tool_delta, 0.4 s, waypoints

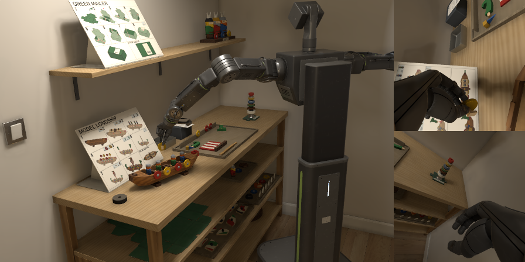R 734 480 2265, 0 100 0, -53 0 85, 19, tips 12 24 105, 20 55 105, 5 55 105, -9 34 56, -18 33 50. L -185 599 1712, -33 92 -21, 31 -11 -95, 2, tips 12 -32 104, 20 -46 105, 5 -46 105, -8 -35 47, -18 -35 43. Base. Camera 1574, -1 30 95, 100 4 0

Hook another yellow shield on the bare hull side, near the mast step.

R500500500500500500501t500500499r500500499l499500499 L458565549494507449498t501490497i499505498m500506497r500501501l500500500 B500500500
